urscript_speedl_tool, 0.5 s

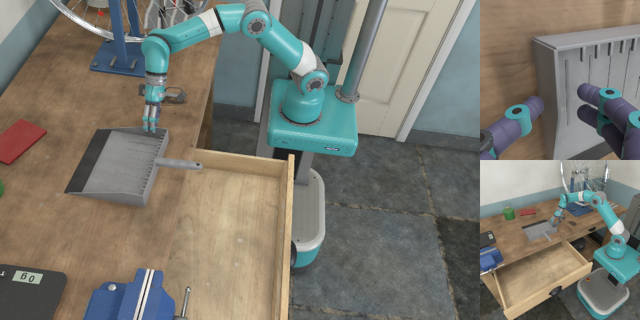R -178 917 924, -7 90 -44, -13 -44 -89, 25, tips 0 -20 121, 10 20 123, -10 20 123. Camera 1846, 6 75 66, 100 -8 0

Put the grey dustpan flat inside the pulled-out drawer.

speedl(in_tool([0.000, -0.014, 0.032, 0.00, 0.00, 0.00]), a=5)
rq_move(232)
set_thumb([0.000, -0.001, 0.004])
set_index([0.000, -0.004, 0.002])
set_middle([0.000, -0.004, 0.002])
